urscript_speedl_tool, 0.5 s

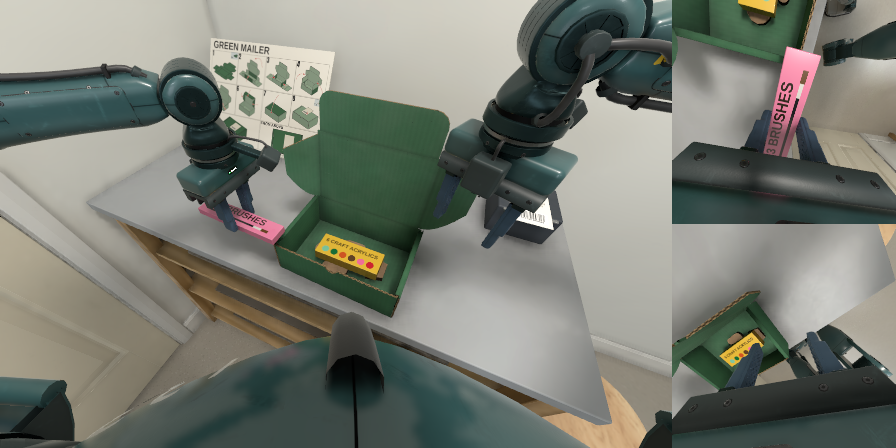R 177 247 233, 0 100 1, 67 1 -74, 62. L -174 318 315, -1 100 0, -44 0 -90, 35. Base. Head 3 47. Camera 435, 0 73 68, 100 0 0

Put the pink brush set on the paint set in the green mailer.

speedl(in_tool([0.000, 0.000, 0.000, 0.00, 0.00, 0.00]), a=5) # right
rq_move(110) # right
speedl(in_tool([0.257, -0.087, 0.011, 0.00, 0.00, 0.00]), a=5) # left
rq_move(178) # left
set_base([0.000, 0.000, 0.000])
set_head([0.00, 0.00])
